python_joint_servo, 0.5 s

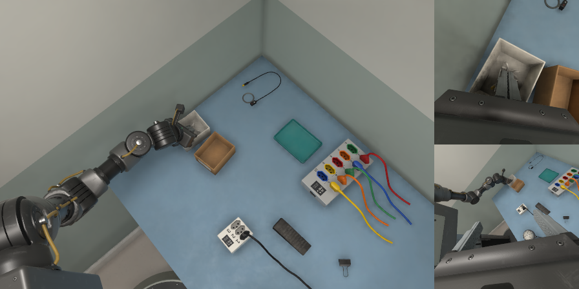R joints 86 38 -63 109 -66 28 -82, 477 -72 539, -16 77 -62, 93 -10 -35, 110. L joints -6 23 22 81 -19 -50 -147, 429 591 35, 43 31 -85, 50 -86 -6, 1. Torso joints 925. Camera 397 23 1208, 8 38 -92, 91 -40 -9
right.servo_j([1.505, 0.672, -1.106, 1.896, -1.148, 0.496, -1.423])
right.gripper.move(0.110)
left.servo_j([-0.111, 0.396, 0.377, 1.410, -0.335, -0.873, -2.559])
left.gripper.move(0.001)
torso.move(0.925)

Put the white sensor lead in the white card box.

right.servo_j([1.505, 0.672, -1.106, 1.895, -1.148, 0.497, -1.423])
left.gripper.move(0.020)
